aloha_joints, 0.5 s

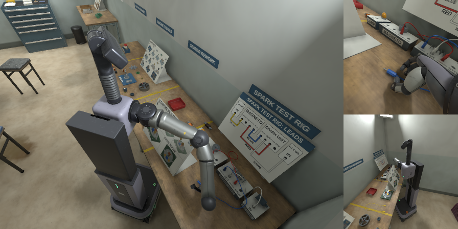R joints 103 95 -58 69 -93 91 57, -38 -517 19, 24 40 -88, 86 -51 0, 13, tips 15 22 91, 15 58 92, 5 37 62, -8 34 55. Torso joints 834. Base. Camera -432 -428 986, 66 19 -73, 30 -95 3
[1.806, 1.660, -1.008, 1.208, -1.630, 1.581, 0.991, 0.16, 0.015, 0.022, 0.091, 0.015, 0.058, 0.092, 0.005, 0.037, 0.062, -0.008, 0.034, 0.055, 0.834, 0.000, 0.000, 0.000]

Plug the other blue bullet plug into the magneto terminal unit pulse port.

[1.855, 1.683, -0.974, 1.217, -1.666, 1.502, 0.964, 0.16, 0.014, 0.022, 0.091, 0.015, 0.057, 0.092, 0.005, 0.037, 0.062, -0.008, 0.034, 0.055, 0.834, 0.000, 0.000, 0.000]
